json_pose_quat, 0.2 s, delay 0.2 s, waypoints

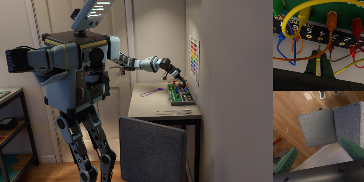R 377 -264 247, 0 0 -100, 1 100 0, 110. L 458 628 82, 60 34 -73, -48 88 0, 11. Base. Camera 1125 -1091 637, -51 80 -32, 85 52 -6
{"right": {"position": [0.377, -0.264, 0.247], "rotation": [0.001, 0.004, 1.000, 0.001], "gripper": 0.110}, "left": {"position": [0.458, 0.628, 0.082], "rotation": [0.359, -0.231, 0.899, 0.094], "gripper": 0.011}, "base": [0.000, 0.000, 0.000]}

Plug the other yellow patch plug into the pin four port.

{"right": {"rotation": [0.000, 0.000, 1.000, 0.000]}, "left": {"position": [0.458, 0.626, 0.074], "rotation": [0.358, -0.232, 0.899, 0.094], "gripper": 0.000}, "base": [0.000, 0.000, -0.001]}
